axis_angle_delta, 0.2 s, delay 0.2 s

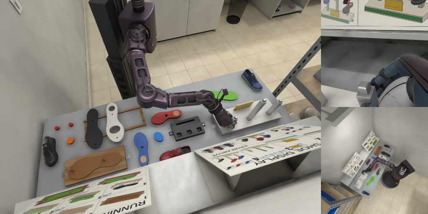R 617 -371 892, 59 38 -71, 47 -88 -8, 16, tips 13 24 105, 17 52 106, 4 53 105, -10 46 102, -23 48 92. Base. Camera 400 -833 1640, -17 51 -84, 97 25 -4

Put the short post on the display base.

position: -0.7 0.2 -0.9; rotation: -0.21 -0.98 0.00 3.2; gripper: 0.1; thumb: 0.1 1.0 -0.2; index: 0.0 -0.8 -0.2; middle: 0.0 -0.3 0.0; ring: 0.0 0.1 0.0; little: 0.0 0.0 0.0
base: 0.0 0.0 0.0
